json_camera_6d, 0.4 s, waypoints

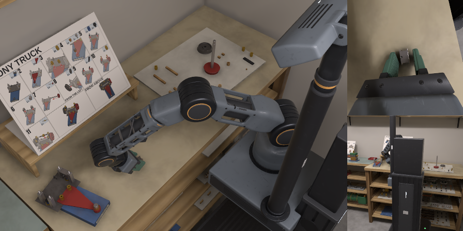R -130 157 1398, 45 24 86, 64 59 -50, 36. Base. Camera 1186, 0 -65 -76
{"arm": {"position": [-0.130, 0.157, 1.398], "rotation": [0.624, -0.774, -0.111, 0.638, 0.586, -0.499], "gripper": 0.036}, "base": [0.000, 0.000, 0.000]}

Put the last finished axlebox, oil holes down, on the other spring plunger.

{"arm": {"position": [-0.130, 0.158, 1.399], "rotation": [0.624, -0.774, -0.110, 0.639, 0.586, -0.498], "gripper": 0.000}, "base": [0.000, 0.000, 0.000]}
